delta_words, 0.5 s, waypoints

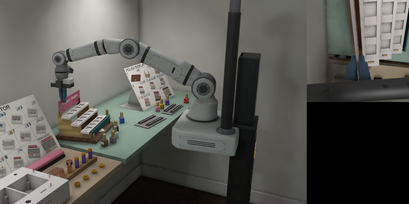R -469 606 1867, 0 100 -4, 97 0 -23, 4. Camera 807, 0 31 95, 100 -1 0

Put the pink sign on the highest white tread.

R down 6 near 2 tipaway 1 open 20
